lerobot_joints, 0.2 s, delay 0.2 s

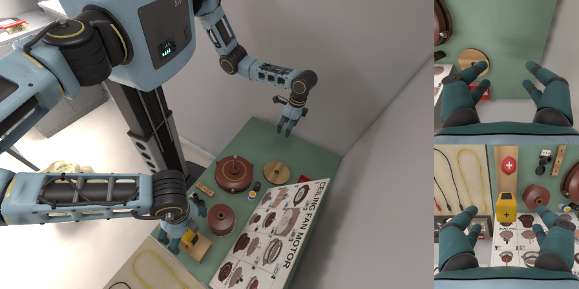R joints 83 91 -111 125 73 -67 -42, 327 -363 1030, 0 0 -100, 18 98 0, 93, tips 19 -54 131, 19 55 131, -19 56 131, -19 -55 131. L joints 20 9 -19 84 15 -100 -83, 485 188 952, 0 0 -100, 18 98 0, 60, tips 18 38 131, 19 -39 131, -19 -38 131, -19 38 131. Torso joints 903. Base. Camera 475 -452 1583, -28 54 -79, 90 43 -2
{"right_j1.pos": 82.6, "right_j2.pos": 90.9, "right_j3.pos": -111.1, "right_j4.pos": 125.2, "right_j5.pos": 72.7, "right_j6.pos": -67.1, "right_j7.pos": -41.8, "right_grip.pos": 84, "right_thumb_x.pos": 18.8, "right_thumb_y.pos": -54.1, "right_thumb_z.pos": 131.1, "right_index_x.pos": 18.6, "right_index_y.pos": 55.4, "right_index_z.pos": 131.3, "right_middle_x.pos": -18.6, "right_middle_y.pos": 55.8, "right_middle_z.pos": 131.3, "right_ring_x.pos": -18.6, "right_ring_y.pos": -55.2, "right_ring_z.pos": 131.4, "left_j1.pos": 20.4, "left_j2.pos": 9.5, "left_j3.pos": -18.7, "left_j4.pos": 83.7, "left_j5.pos": 15.0, "left_j6.pos": -100.1, "left_j7.pos": -82.9, "left_grip.pos": 54, "left_thumb_x.pos": 18.5, "left_thumb_y.pos": 38.1, "left_thumb_z.pos": 131.4, "left_index_x.pos": 18.6, "left_index_y.pos": -38.5, "left_index_z.pos": 131.1, "left_middle_x.pos": -18.6, "left_middle_y.pos": -38.0, "left_middle_z.pos": 131.0, "left_ring_x.pos": -18.6, "left_ring_y.pos": 37.6, "left_ring_z.pos": 131.1, "t1.pos": 902.9, "forward.pos": 0.0, "left.pos": 0.0, "turn_left.pos": 0.0}

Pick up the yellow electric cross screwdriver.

{"right_j1.pos": 78.5, "right_j2.pos": 87.2, "right_j3.pos": -113.7, "right_j4.pos": 121.3, "right_j5.pos": 69.4, "right_j6.pos": -60.5, "right_j7.pos": -40.7, "right_grip.pos": 54, "right_thumb_x.pos": 18.7, "right_thumb_y.pos": -35.7, "right_thumb_z.pos": 131.1, "right_index_x.pos": 18.6, "right_index_y.pos": 38.8, "right_index_z.pos": 131.3, "right_middle_x.pos": -18.6, "right_middle_y.pos": 39.1, "right_middle_z.pos": 131.3, "right_ring_x.pos": -18.6, "right_ring_y.pos": -38.9, "right_ring_z.pos": 131.4, "left_j1.pos": 20.4, "left_j2.pos": 9.5, "left_j3.pos": -18.7, "left_j4.pos": 83.7, "left_j5.pos": 15.0, "left_j6.pos": -100.1, "left_j7.pos": -82.9, "left_grip.pos": 54, "left_thumb_x.pos": 18.5, "left_thumb_y.pos": 37.9, "left_thumb_z.pos": 131.4, "left_index_x.pos": 18.6, "left_index_y.pos": -38.2, "left_index_z.pos": 131.1, "left_middle_x.pos": -18.6, "left_middle_y.pos": -37.2, "left_middle_z.pos": 131.0, "left_ring_x.pos": -18.6, "left_ring_y.pos": 37.1, "left_ring_z.pos": 130.6, "t1.pos": 902.9, "forward.pos": 0.1, "left.pos": 0.0, "turn_left.pos": 0.0}
